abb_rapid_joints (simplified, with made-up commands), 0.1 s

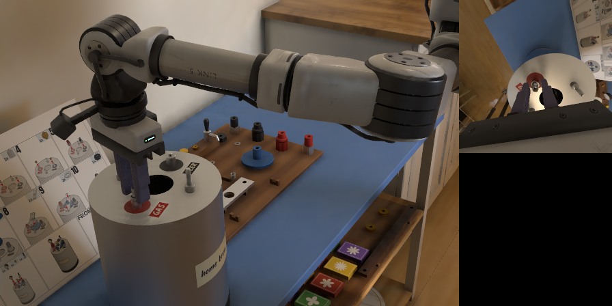R joints -86 100 85 85 81 96 114, 653 392 289, 0 0 -100, 92 -39 0, 24. Torso joints 628. Base. Camera 215 1001 776, 36 -78 -51, -92 -39 -5
MoveAbsJ [-86.4,99.7,85.3,84.5,80.6,95.7,113.8], v10, fine, tool0;
g_MoveTo 23.9;
Set_torso [628.1];
Set_base [0.0,0.0,0.0];

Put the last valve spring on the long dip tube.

MoveAbsJ [-86.4,99.8,85.2,84.4,80.6,95.8,113.8], v10, fine, tool0;
Set_base [-0.2,0.1,0.0];
